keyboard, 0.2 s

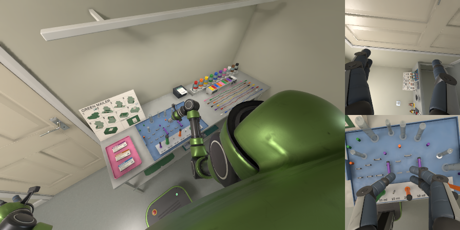R 11 717 528, -21 90 39, 85 -2 52, 29, tips 0 -24 145, 12 23 147, -12 23 147. L -642 511 24, -92 0 39, 0 100 0, 126, tips 0 75 145, 12 -74 147, -12 -74 147. Base. Head -33 52. Camera 899, 0 78 62, 100 0 0

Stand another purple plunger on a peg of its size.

R> a31 f31 s5 k7 q1 l4 x1
